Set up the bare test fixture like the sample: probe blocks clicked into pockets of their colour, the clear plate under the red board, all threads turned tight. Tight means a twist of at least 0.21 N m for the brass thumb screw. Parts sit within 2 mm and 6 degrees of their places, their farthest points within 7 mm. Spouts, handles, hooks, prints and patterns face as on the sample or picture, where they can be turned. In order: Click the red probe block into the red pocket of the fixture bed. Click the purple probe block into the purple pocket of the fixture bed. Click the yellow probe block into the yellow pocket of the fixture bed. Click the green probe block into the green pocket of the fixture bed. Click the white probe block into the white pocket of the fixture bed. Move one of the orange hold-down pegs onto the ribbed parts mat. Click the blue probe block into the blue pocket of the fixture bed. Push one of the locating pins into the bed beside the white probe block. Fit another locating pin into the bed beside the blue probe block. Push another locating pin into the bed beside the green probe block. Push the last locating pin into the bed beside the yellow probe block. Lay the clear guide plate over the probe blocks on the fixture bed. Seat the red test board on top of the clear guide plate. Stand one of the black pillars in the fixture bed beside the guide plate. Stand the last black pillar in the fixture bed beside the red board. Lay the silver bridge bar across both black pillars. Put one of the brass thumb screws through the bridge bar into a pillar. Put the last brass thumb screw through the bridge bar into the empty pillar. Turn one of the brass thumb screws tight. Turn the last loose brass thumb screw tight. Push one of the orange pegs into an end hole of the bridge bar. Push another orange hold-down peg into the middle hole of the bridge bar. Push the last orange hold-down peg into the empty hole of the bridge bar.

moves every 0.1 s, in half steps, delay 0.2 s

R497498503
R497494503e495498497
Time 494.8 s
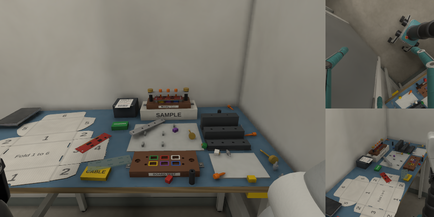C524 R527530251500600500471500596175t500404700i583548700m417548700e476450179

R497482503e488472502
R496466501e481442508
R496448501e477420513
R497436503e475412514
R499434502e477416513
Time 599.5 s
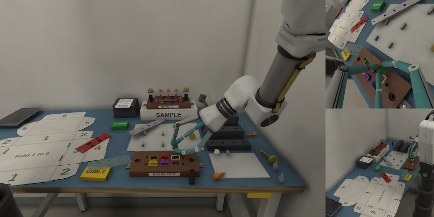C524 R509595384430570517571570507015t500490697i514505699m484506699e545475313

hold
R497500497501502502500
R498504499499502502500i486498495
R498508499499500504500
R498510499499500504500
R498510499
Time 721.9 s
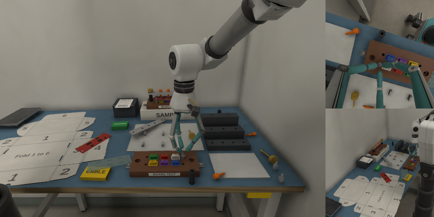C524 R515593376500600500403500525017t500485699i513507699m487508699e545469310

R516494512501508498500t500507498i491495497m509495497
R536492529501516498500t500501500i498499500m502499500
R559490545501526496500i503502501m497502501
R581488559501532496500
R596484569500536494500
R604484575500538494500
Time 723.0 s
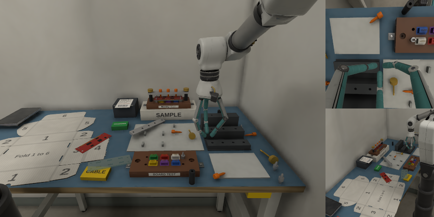C524 R542590395504600499417504555015t500486699i512507699m488507699e545476317

R609492578504536493500
R607496578504536493500
R605500577504538493500
R599502573504538493500
R583504561504534493500
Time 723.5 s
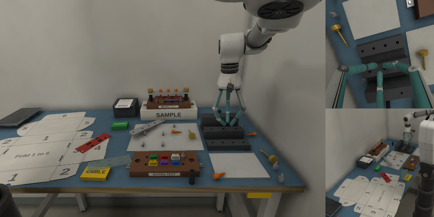C524 R565589412508600500433506574015t500486699i512507699m488507699e542485330

R563504544504526493500
R540502528503518495500
hold
R506498505
R500498500501502498500
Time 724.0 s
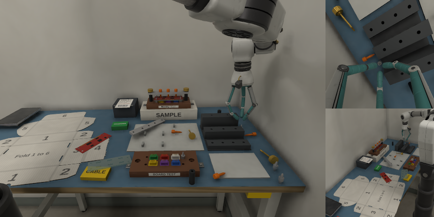C524 R582590424511599499451506587015t500486699i512507699m488507699e537491346

R498496499
hold
hold
hold
hold
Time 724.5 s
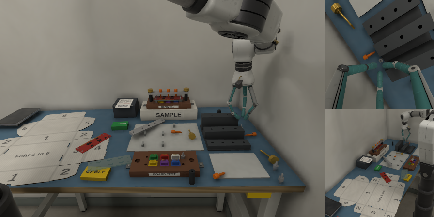C524 R584590425512599500453506588015t500486699i512507699m488507699e536492347

hold
R499494496
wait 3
R495506497
R495518497
R494534495
R496542495
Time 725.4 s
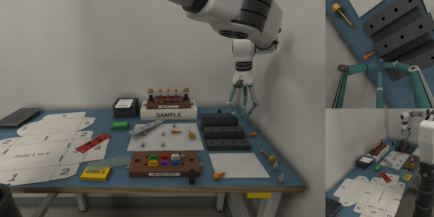C524 R584590425512599500453506588015t500486699i512507699m488507699e536492347

R496542495
R495536497
R497526497
R497516497
R497508497
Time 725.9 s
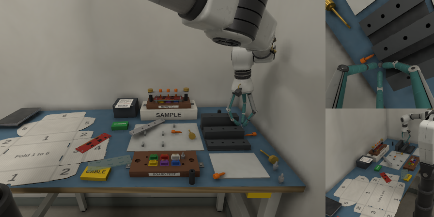C524 R584598425512599500453506588015t500486699i512507699m488507699e534496350

hold
hold
hold
Rt500502500i498499500m502499500
Rt500504500i496497500m504498500
hold
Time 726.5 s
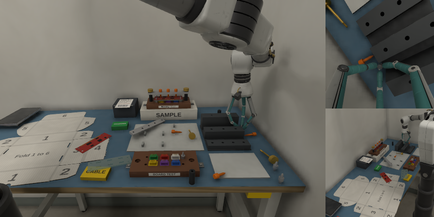C524 R584601425512599500453506588015t500486699i512507699m488507699e533497351

Rt500504500i496497500m504498500
Rt500504500i496498500m503498500
Ri496498500m504497500
Rt500502499i497498498m503498498
Rt500505497i492495496m509494496
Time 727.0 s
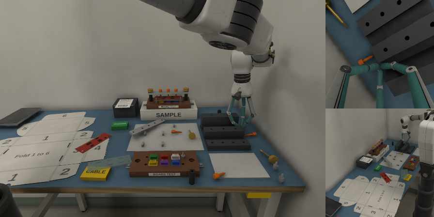C524 R584601425512599500453506588006t500491699i508504700m492505700e533497351

R497494497t500506497
R497484497t500507498i495497498
R494472495
R492452494500498500500m508494497
R484438488500496500500t500505498m508493496
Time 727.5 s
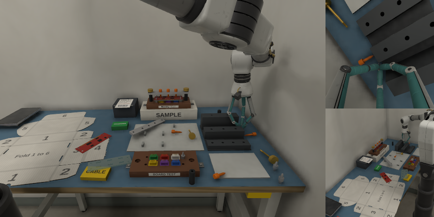C524 R584601425512599500453506588002t500492698i505503698m493505699e533497351

R467434472501492502500
R449440455500488506500
R424452433500482508500
R404464418501478510500
R391476408501476510500
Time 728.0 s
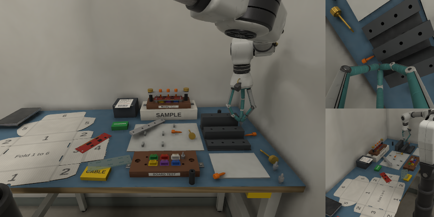C524 R580591421511599500450506586002t500492699i505503698m493505699e538491341

R385484403501476510500
R385490401501476510500m507492496
R385494401501478510500
R385496401501478510500
R385500401501478510500
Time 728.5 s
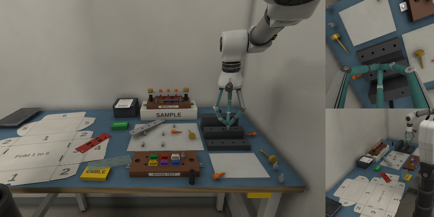C524 R559586404506600503436502577002t500492699i505503698m493505699e545478320

R385502403502478512500
R385506403502478512500i496498499
R386508405503478511500
R388512404503476510500e495460462
R399518415503478510500e496472472
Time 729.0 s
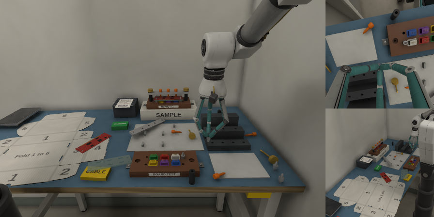C524 R536587385499600505425496566002t500492699i505503698m493504699e545464308

R416524429502480508500
R441526451502486506500
R462524470501490504500
R481516485
Ri497499499m508492496
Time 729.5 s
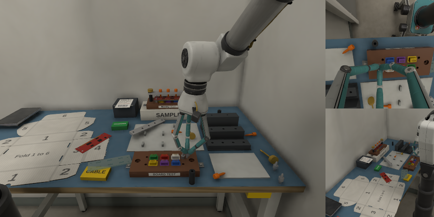C524 R517591369493600506416491554002t500492699i505502699m493504699e544458303

hold
hold
R496498499t500504499i500499500m505495497
hold
Rm506494497
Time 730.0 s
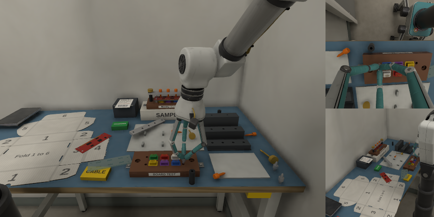C524 R515593367492599507415490552002t500492699i505503699m493504699e545459303

R494498502499500496500t500505499i499500500
R492500502498500492500
R489502505499500490500
R491502505498500488500
R491502505498500488500
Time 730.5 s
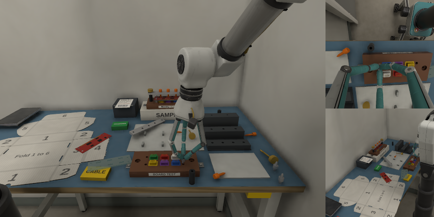C524 R514593368493600506415491552002t500492699i506503699m493504699e545460304

R490504503497500490500
R494504502
R496506501
R498508499
R498508499
